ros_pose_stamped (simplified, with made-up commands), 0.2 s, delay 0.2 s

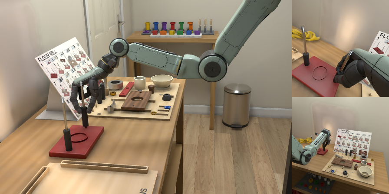R 524 508 98, -19 24 -95, 70 71 4, 12, tips 20 41 148, 31 72 150, 8 71 150, -13 52 68. Base. Camera -524 1048 582, 73 -58 -36, -63 -77 -3
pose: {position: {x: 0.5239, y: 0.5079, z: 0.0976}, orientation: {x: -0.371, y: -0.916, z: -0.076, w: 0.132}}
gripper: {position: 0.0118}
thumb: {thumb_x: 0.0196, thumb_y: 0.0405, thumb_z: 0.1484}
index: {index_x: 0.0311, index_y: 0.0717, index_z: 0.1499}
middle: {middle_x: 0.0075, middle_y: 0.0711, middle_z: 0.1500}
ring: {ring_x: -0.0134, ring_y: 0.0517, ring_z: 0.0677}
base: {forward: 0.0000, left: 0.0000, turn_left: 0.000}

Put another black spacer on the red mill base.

pose: {position: {x: 0.5236, y: 0.5077, z: 0.0881}, orientation: {x: -0.372, y: -0.916, z: -0.077, w: 0.131}}
gripper: {position: 0.0000}
thumb: {thumb_x: 0.0200, thumb_y: 0.0576, thumb_z: 0.1431}
index: {index_x: 0.0290, index_y: 0.0625, index_z: 0.1468}
middle: {middle_x: 0.0071, middle_y: 0.0617, middle_z: 0.1459}
ring: {ring_x: -0.0134, ring_y: 0.0518, ring_z: 0.0677}
